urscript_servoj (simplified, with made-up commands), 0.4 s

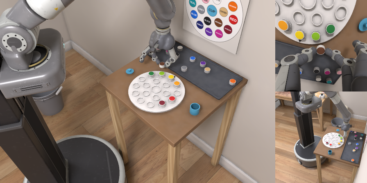R joints 4 52 26 103 -46 39 -102, 577 158 863, 0 2 -100, -72 69 2, 23, tips 0 -25 175, 30 97 175, 0 21 177, -30 102 173. Torso joints 853. Base. Camera 313 -786 1687, 10 69 -72, 98 -21 -7
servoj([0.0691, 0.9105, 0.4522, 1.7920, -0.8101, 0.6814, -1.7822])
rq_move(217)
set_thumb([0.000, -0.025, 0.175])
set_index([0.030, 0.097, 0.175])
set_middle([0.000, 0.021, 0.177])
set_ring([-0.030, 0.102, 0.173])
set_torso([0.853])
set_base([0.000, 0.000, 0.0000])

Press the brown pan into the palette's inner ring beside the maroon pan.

servoj([0.2298, 0.8322, 0.4431, 1.9662, -0.8230, 0.5786, -1.8532])
rq_move(242)
set_thumb([0.000, -0.018, 0.172])
set_index([0.030, 0.094, 0.176])
set_middle([0.000, 0.010, 0.174])
set_ring([-0.030, 0.101, 0.174])
set_base([0.000, 0.000, -0.0002])
